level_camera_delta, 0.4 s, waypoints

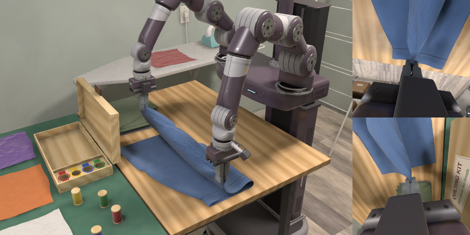R -158 647 1280, -4 100 -3, -87 -5 -50, 4. L 115 738 932, -2 100 -1, 87 2 50, 8. Base. Camera 1615, -2 48 88, 100 4 0

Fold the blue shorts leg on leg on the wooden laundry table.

R465542479499500501501 L492515495500500500496
